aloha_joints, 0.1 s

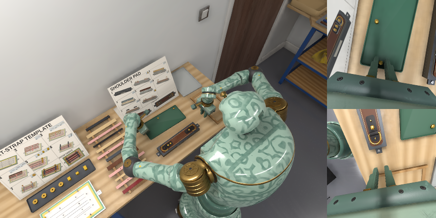R joints 74 43 -86 125 -145 109 137, 363 -151 101, 0 0 -100, 100 -1 0, 18. L joints 63 33 -71 72 108 -84 -38, 535 162 21, -3 -38 -93, -100 6 0, 18. Torso joints 351. Base. Camera -77 474 1277, 44 -32 -84, -62 -78 -3
[1.106, 0.573, -1.238, 1.260, 1.880, -1.458, -0.655, 0.16, 1.286, 0.746, -1.494, 2.173, -2.534, 1.909, 2.384, 0.16, 0.351, 0.000, 0.000, 0.000]

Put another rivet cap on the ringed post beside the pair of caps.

[1.104, 0.574, -1.238, 1.260, 1.880, -1.458, -0.657, 0.13, 1.286, 0.746, -1.494, 2.174, -2.534, 1.909, 2.384, 0.16, 0.351, 0.000, 0.000, 0.000]
